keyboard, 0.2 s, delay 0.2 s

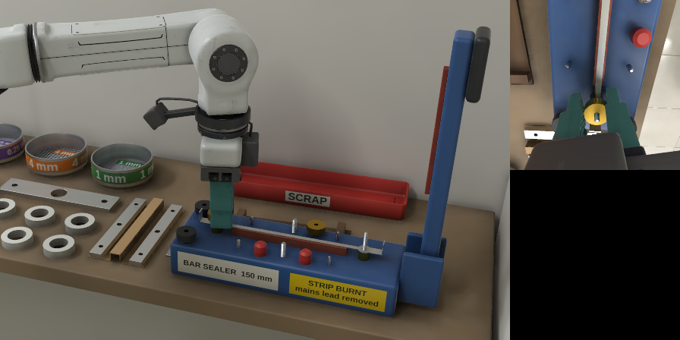R -30 538 873, 0 100 0, -3 0 -100, 24. Camera 618, 1 48 88, 100 -3 0

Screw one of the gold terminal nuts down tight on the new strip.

> a2 s2 e24 x5
